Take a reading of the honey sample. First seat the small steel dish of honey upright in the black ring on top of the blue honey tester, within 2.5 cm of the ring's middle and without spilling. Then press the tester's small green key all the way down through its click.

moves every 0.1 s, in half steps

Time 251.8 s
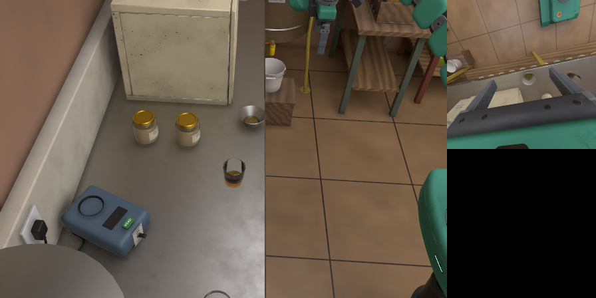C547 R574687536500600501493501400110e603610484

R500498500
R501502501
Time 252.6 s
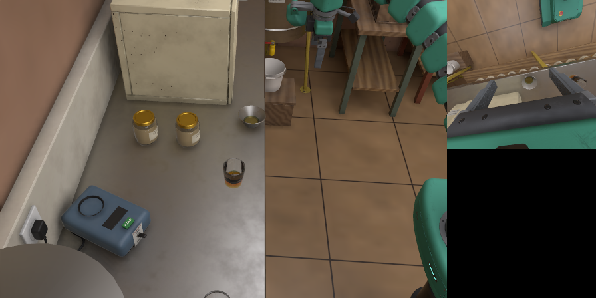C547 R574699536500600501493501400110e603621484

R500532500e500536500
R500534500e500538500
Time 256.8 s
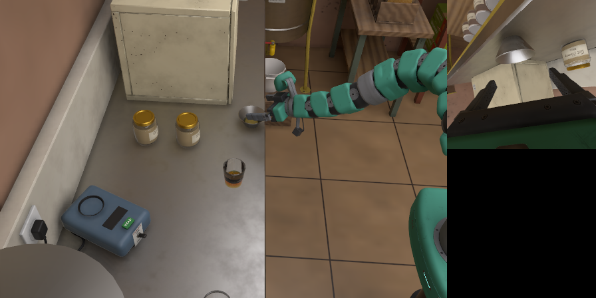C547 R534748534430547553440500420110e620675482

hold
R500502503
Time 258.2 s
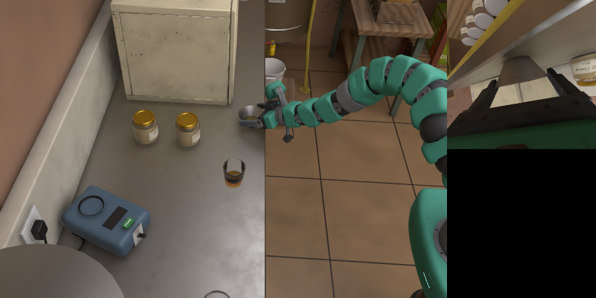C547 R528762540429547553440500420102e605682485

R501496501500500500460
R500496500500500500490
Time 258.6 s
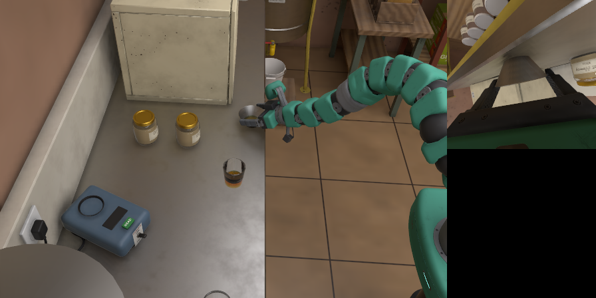C547 R528762540429547553440500420095e605682486

hold
hold
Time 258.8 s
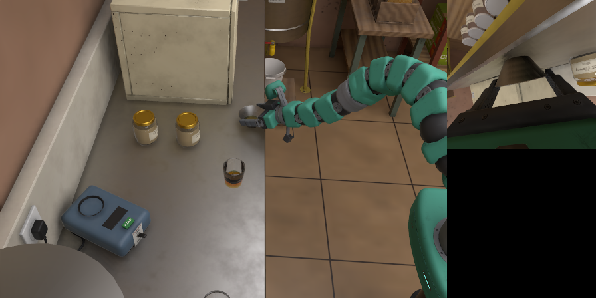C547 R528762540429547553440500420095e605682485

hold
hold
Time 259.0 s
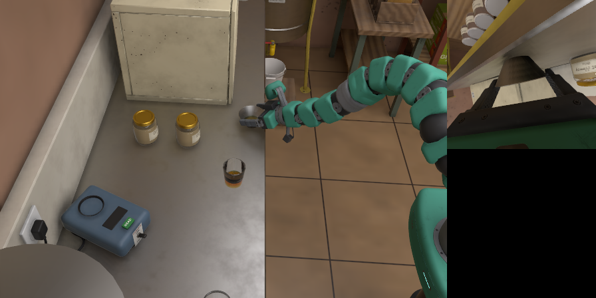C547 R528762540429547553440500420095e605682485

hold
hold
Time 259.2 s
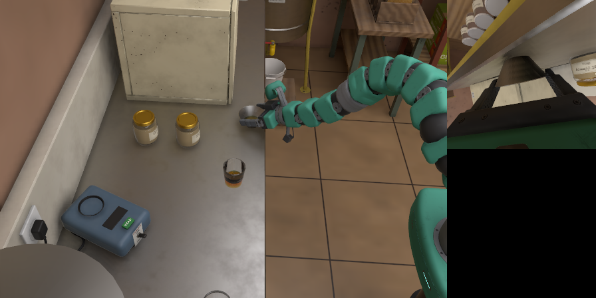C547 R528762540429547553440500420095e605682485

R501496501e496496504
Re489490509
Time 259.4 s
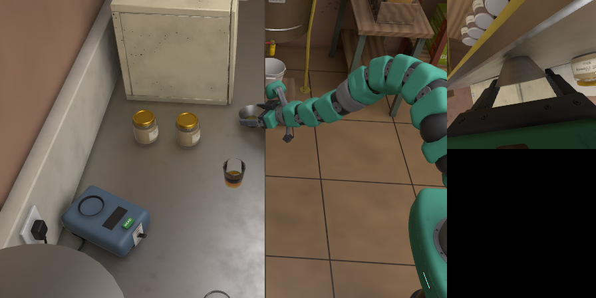C547 R528761540430547553440500420095e605682486

Re486490509
Re485492505
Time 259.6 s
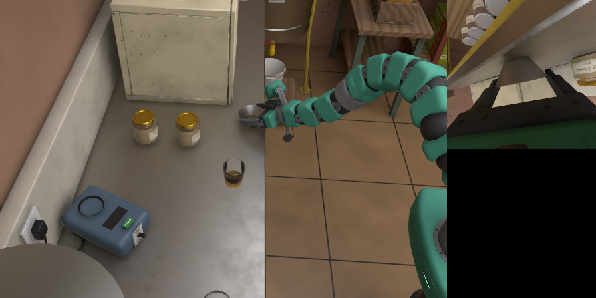C547 R528761540430547553440500420095e604681487

R503498500500500500500
Re480488504
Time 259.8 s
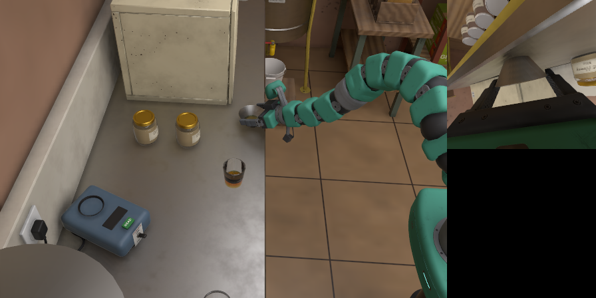C547 R528761540429547553440500420095e603680487

Re475486504
Re477490501
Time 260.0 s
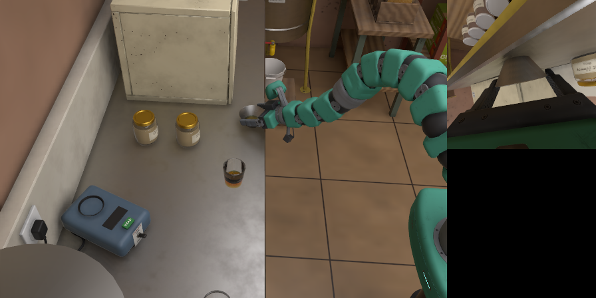C547 R528761540430547553440500420095e601678487

R501498501
Re480492498
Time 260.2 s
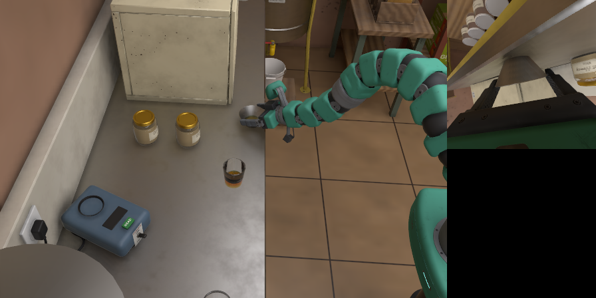C547 R528761540429547553440499420095e599678487

hold
Re478494491
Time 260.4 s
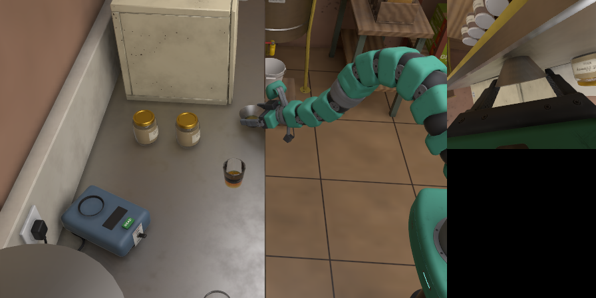C547 R528761540429547553440500420095e597677487

R501498501
Re480496490
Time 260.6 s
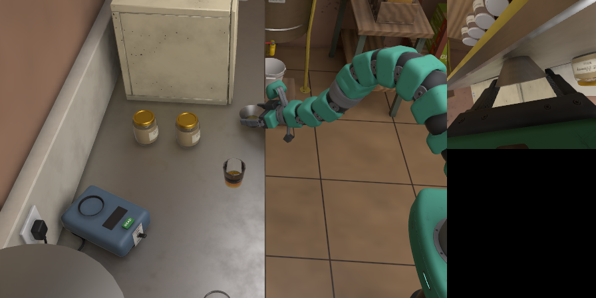C547 R528761540429547553440499420095e596677487

R501498501
Re479498487
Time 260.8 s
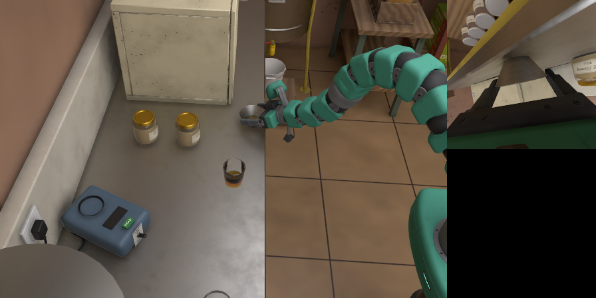C547 R528761540429547553440499420095e594676486

R501498501e478498486
R501498501501502499500e475498483
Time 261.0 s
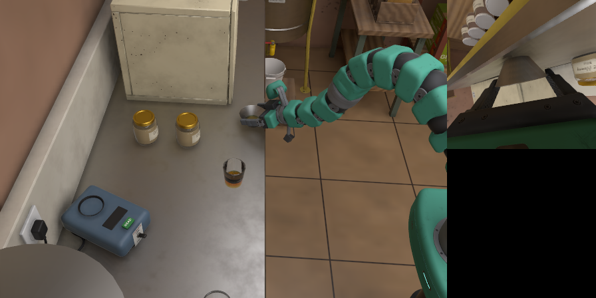C547 R528761540429547553440499420095e593676485

Re475502480
R501498501e475502480
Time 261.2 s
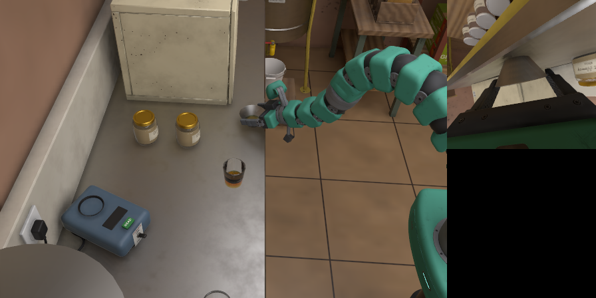C547 R528761540430547553440500420095e591676483

Re485502484
R503486500
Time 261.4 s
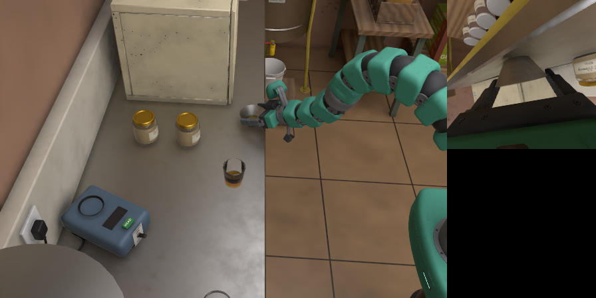C547 R528761540430547553440500420095e589676481

R503466500
R500438500
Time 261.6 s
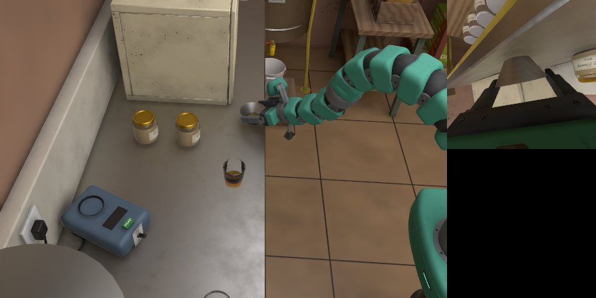C547 R528758540430547553439500420095e589674480

R497418497e506434476
R487404488e501426466
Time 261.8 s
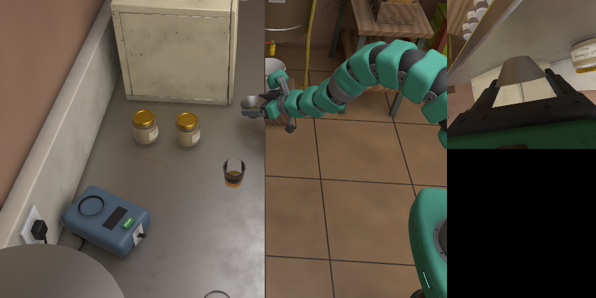C547 R528748539430547553439500420095e590667478

R473396479e495422455
R454414462500498500500e480436447
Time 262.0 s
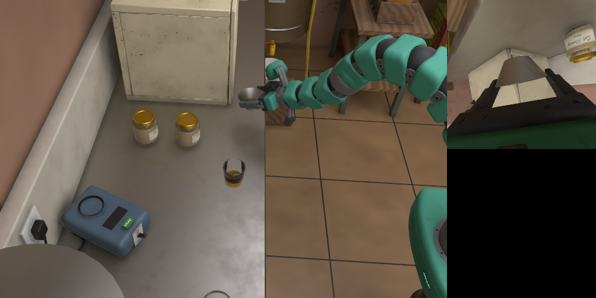C547 R525738537430547553439500420095e590659474

R436432446500494500500e467454441
R422460431500492500500e454476440
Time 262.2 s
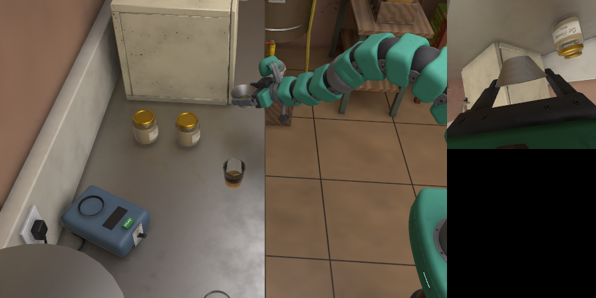C547 R517732530428547551442500419095e587654468

R419484428500492500500
R418496427500492500500
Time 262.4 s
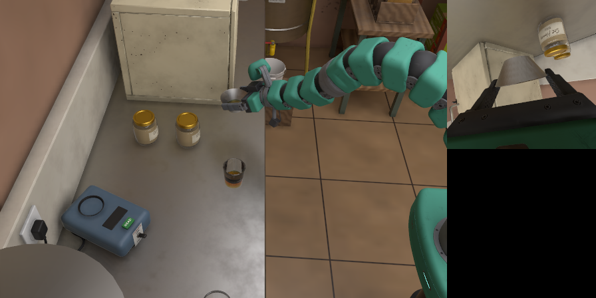C547 R511731525427547550443500418095e581653462

R416500425500490500500
R415500424501488501500
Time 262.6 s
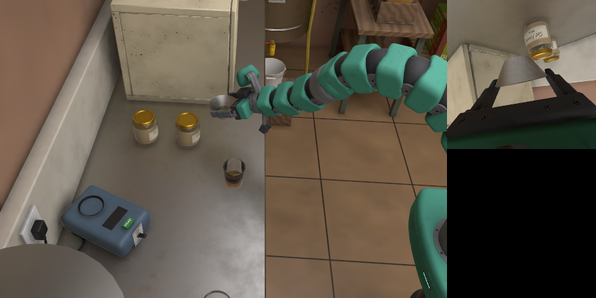C547 R499732515426548547447500415095e575654456

R416500425501488501500
R416502425500488500500
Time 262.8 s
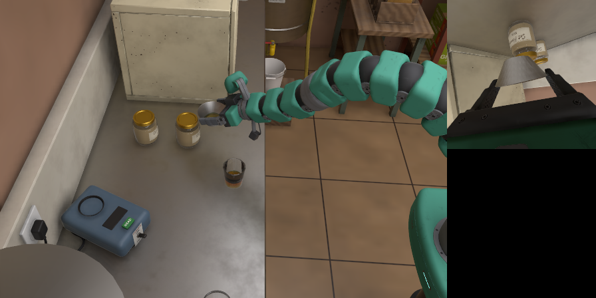C547 R490732507423547544450500413095e570655451

R418502424500488500500
R419502425499486501500
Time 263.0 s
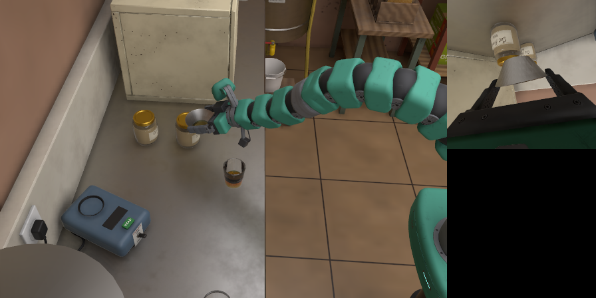C547 R482733499422548540454500411095e565657446

R419498425500486503500
R418498427500486503500
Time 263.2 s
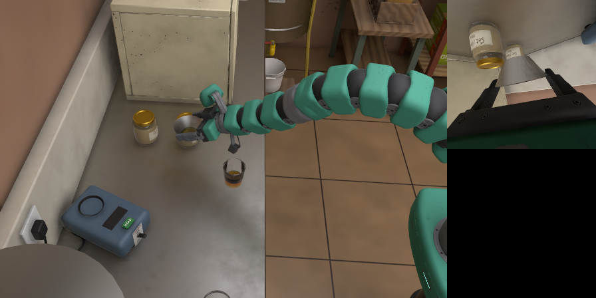C547 R473733491420547536459500409095e561659443

R418502424501486501500
R419504425500486500500
